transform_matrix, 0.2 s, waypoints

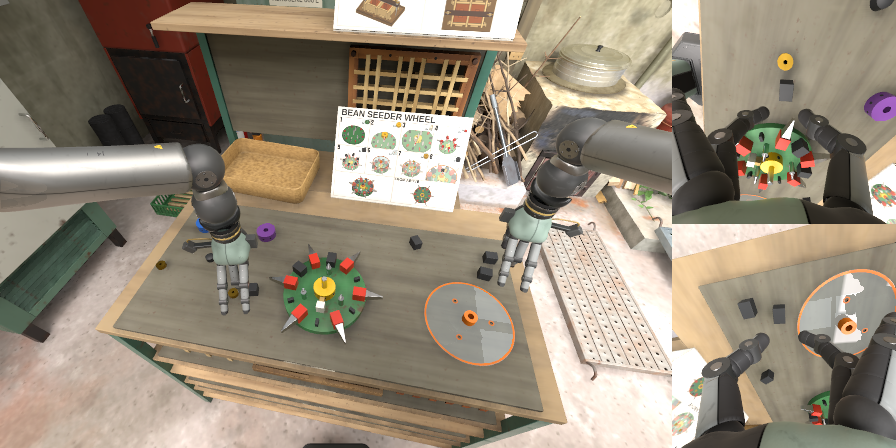R 569 -416 143, 0 0 -100, -96 29 0, 33, tips 0 -26 145, 23 102 129, 0 25 146, -23 101 131. L 528 223 119, 1 1 -100, 100 7 1, 33, tips 0 26 144, 23 -103 129, 0 -25 146, -23 -102 129. Base. Head 0 48. Camera 135 -1 731, 67 0 -75, 0 -100 0
right matrix: -0.285 -0.958 -0.002 0.569 -0.958 0.285 0.003 -0.416 -0.003 0.003 -1.000 0.143; gripper: 0.033; thumb: 0.000 -0.026 0.145; index: 0.023 0.102 0.129; middle: 0.000 0.025 0.146; ring: -0.023 0.101 0.131
left matrix: -0.068 0.998 0.006 0.528 0.998 0.068 0.014 0.223 0.013 0.007 -1.000 0.119; gripper: 0.033; thumb: 0.000 0.026 0.144; index: 0.023 -0.103 0.129; middle: 0.000 -0.025 0.146; ring: -0.023 -0.102 0.129
base: 0.000 0.000 0.000
head: 0.001 0.837

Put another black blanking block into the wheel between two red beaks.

right matrix: -0.285 -0.958 -0.002 0.569 -0.958 0.285 0.004 -0.416 -0.003 0.003 -1.000 0.143; gripper: 0.034; thumb: 0.000 -0.027 0.145; middle: 0.000 0.024 0.146; ring: -0.023 0.104 0.128
left matrix: -0.072 0.997 0.007 0.527 0.997 0.072 0.013 0.227 0.012 0.008 -1.000 0.095; gripper: 0.034; ring: -0.023 -0.102 0.130
